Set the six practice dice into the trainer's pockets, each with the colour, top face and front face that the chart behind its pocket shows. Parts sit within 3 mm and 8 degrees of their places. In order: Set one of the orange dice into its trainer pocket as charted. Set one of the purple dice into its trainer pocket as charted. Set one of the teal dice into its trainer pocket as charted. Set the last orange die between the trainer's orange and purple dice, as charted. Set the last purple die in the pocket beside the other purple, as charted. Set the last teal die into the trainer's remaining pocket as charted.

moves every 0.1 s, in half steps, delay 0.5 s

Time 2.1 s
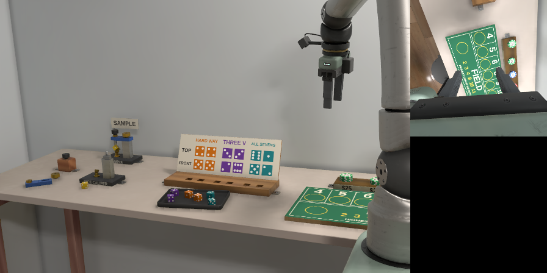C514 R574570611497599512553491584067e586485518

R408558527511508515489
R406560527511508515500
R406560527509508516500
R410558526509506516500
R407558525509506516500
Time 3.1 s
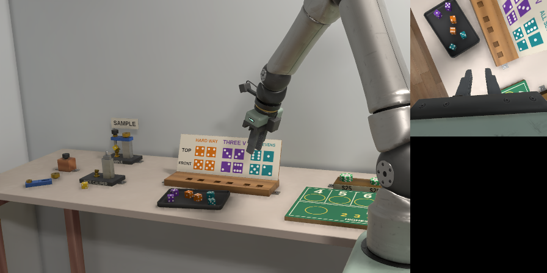C514 R523603625474591532567493574025e571495542

R437550519506504511500
R454536515505502509500
R467524509504502507500
R485510505
hold
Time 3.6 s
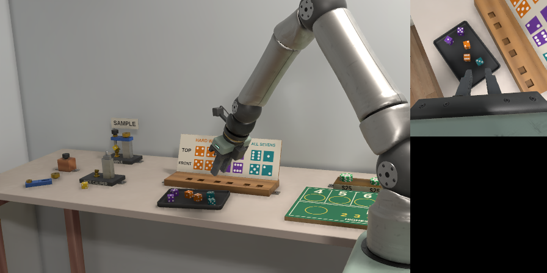C514 R498620632464584541572497570025e558508555

hold
hold
R499510498
R500520494
R500526494498500501500
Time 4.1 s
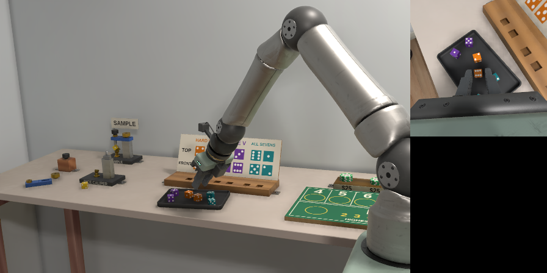C514 R486629635460580544574500567025e551516561

R499528498
R500528500
R499524498
R500518500
R500512500
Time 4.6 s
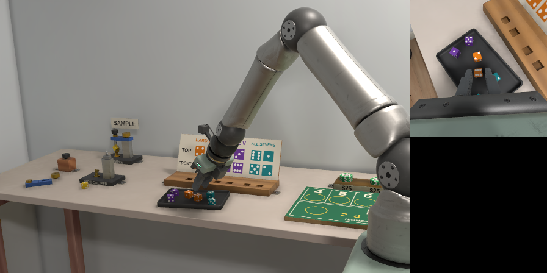C514 R486631634459580545574500568025e551517562

R500506500
hold
R500500500500500500475
R500500500
hold
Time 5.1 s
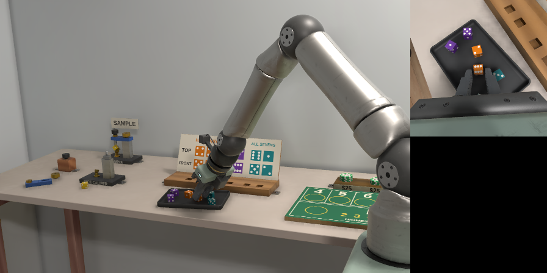C514 R486637634459580544574501568025e550521565

hold
hold
hold
R500484500
R501468502500502500500
